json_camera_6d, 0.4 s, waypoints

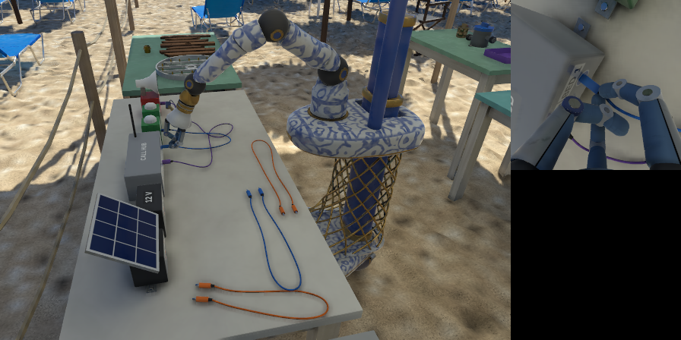R -318 -94 1394, -45 79 41, 87 29 40, 18, tips 0 28 103, 9 8 139, -7 8 139. Base. Camera 735, 1 -84 -54
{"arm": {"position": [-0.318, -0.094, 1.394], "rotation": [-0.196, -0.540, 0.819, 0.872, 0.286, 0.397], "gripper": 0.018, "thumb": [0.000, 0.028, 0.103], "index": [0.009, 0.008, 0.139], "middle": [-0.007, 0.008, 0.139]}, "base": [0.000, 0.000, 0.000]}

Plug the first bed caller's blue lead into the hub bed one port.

{"arm": {"position": [-0.330, -0.092, 1.392], "rotation": [-0.194, -0.540, 0.819, 0.868, 0.294, 0.400], "gripper": 0.005, "thumb": [0.000, 0.028, 0.102], "index": [-0.006, -0.002, 0.128], "middle": [0.005, -0.002, 0.130]}, "base": [0.000, 0.000, 0.000]}
